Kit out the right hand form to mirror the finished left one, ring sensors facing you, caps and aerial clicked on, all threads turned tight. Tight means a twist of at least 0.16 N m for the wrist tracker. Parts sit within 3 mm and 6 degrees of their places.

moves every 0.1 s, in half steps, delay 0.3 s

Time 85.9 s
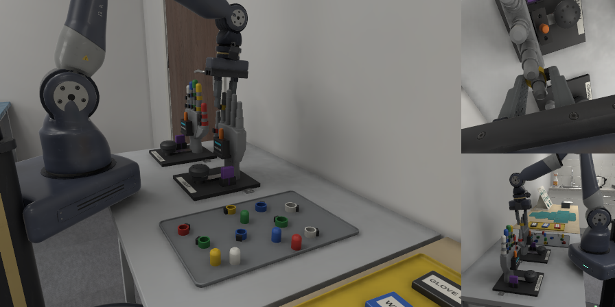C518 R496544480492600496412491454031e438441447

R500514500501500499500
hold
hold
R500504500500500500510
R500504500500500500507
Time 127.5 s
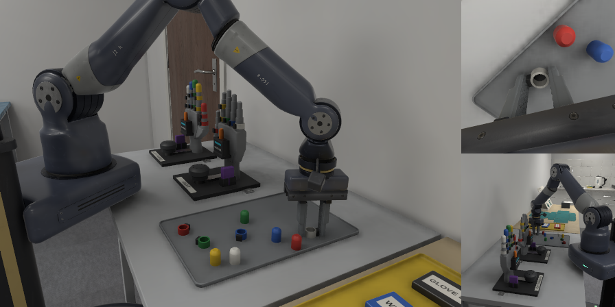C518 R541592394500600500400500496029e483475411

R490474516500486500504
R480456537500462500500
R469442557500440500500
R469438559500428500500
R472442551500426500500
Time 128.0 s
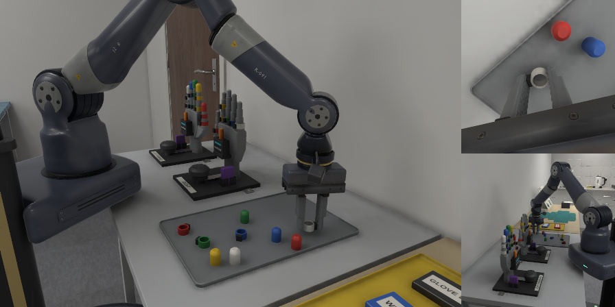C518 R540588396500600500401500488027e482472412

R475446545501424501500
R476452541501426501500
R479454538500426500500
R479454538500426500500
R480454537500426500500
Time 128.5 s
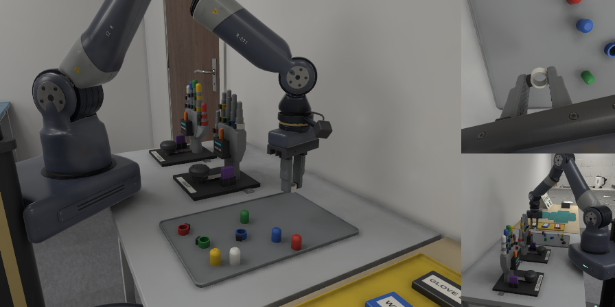C518 R532573410500600500430500428027e472459421

R482456535500426500500
R482458535500426500500
R482458535500426500500
R480458534500426500500
R480458534500424500500
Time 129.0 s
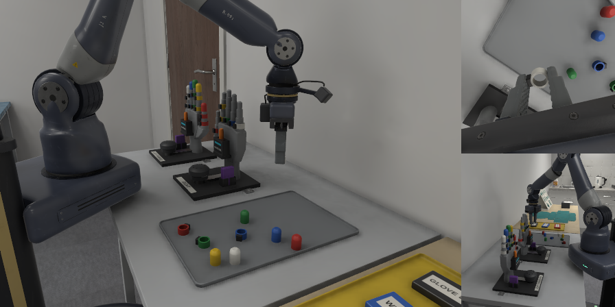C518 R527560420501600500494500400027e462451427

R479458535499424501500
R480460537500426500500
R479460538501426501500
R479458538501426501500
R479458541500426500500
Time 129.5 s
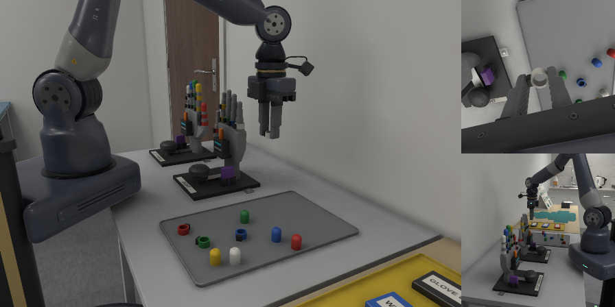C518 R522549430500600500560499420027e452445431

R476458544500426500500
R475460548500424500500
R472462551500426500500
R468464561500426500500
R465470567500428500500
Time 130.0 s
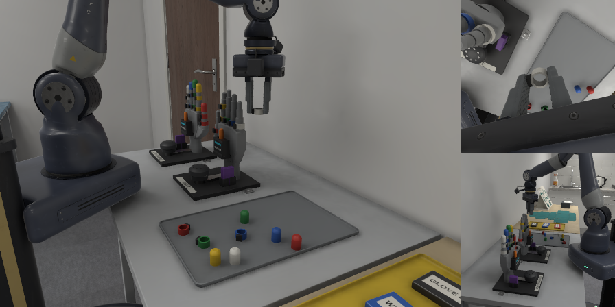C518 R516538441500600500598500478027e443441435

R468488558501442501500
R473502547501458501500
R483506531501476501500
R493504516
R499502504501498499500
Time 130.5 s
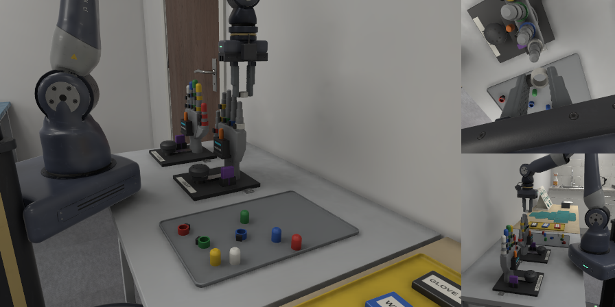C518 R507532457500600500592500539027e434439438

hold
hold
hold
hold
hold
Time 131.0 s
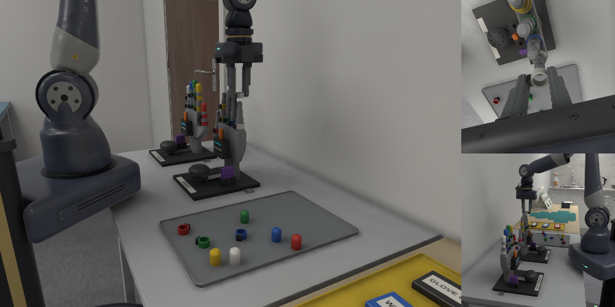C518 R506533460500600500589500546027e433438439

hold
R501500499
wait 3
R499510499496500507500
R497520500492498514500
R501526501492498514500
R504526501493500513500
R501522501
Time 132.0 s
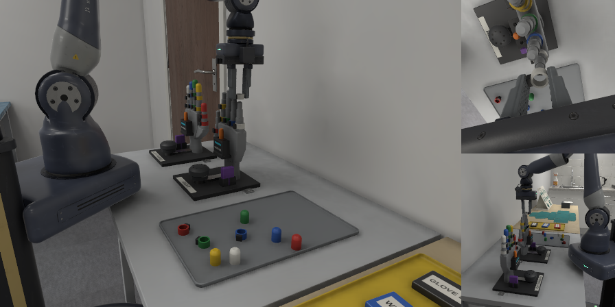C518 R506534460497600498589504546027e434439439

R500516500
R500512500
R497512500503500497500
R497516500504500490500
R499524499508500483500
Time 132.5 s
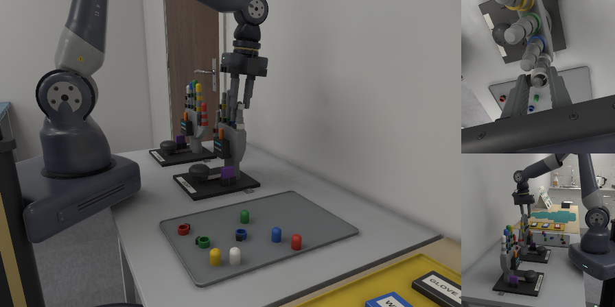C518 R506540460489599494588512546027e442441442

R499520499507500484500
R499518499504500490500
R500512500
hold
hold
